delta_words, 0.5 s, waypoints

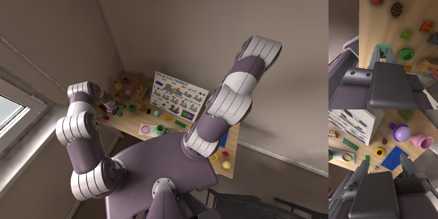R 337 693 407, 0 100 0, 95 0 32, 94. L -360 845 406, 0 100 0, 31 0 95, 21. Base. Camera 936, 0 89 46, 100 0 0

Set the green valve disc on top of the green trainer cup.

R right 1 tipaway 0 L right 185 up 51 near 71 tipaway 0 close 21 B500500500
